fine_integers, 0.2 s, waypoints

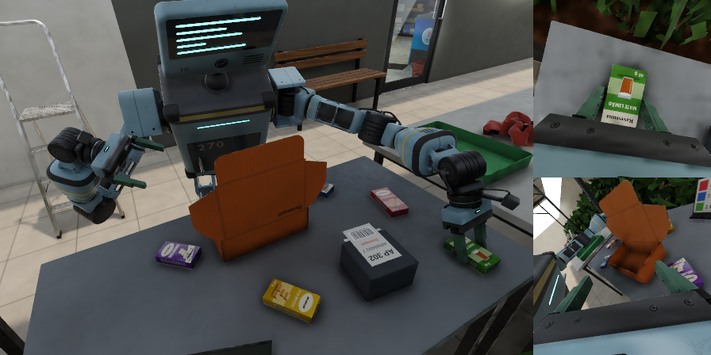R 379 -217 209, 33 90 -28, 83 -42 -37, 110. L 728 499 18, 40 10 -91, 23 -97 -1, 61. Base. Camera 1091 -73 572, -82 18 -54, 25 97 -6
37851,-21710,20851,-18297,-8001,-10288,11000,72809,49864,1807,-30022,-3437,-6389,6103,0,0,0

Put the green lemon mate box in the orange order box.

37856,-21714,20847,-18295,-7999,-10288,11000,72800,49863,1814,-30017,-3441,-6408,5953,-19,-9,-1
